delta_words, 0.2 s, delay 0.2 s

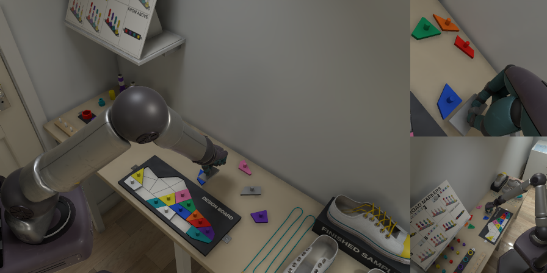R 19 875 760, 0 100 -1, 37 1 93, 1, tips 15 34 125, 16 56 126, 6 44 65, -10 41 58, -21 41 52. Camera 955, 0 69 72, 100 -1 0

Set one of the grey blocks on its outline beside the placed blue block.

R left 37 near 66 tipaway 1 ccw 38 close 1t502509498i501491497m500500500r500499500l500500500
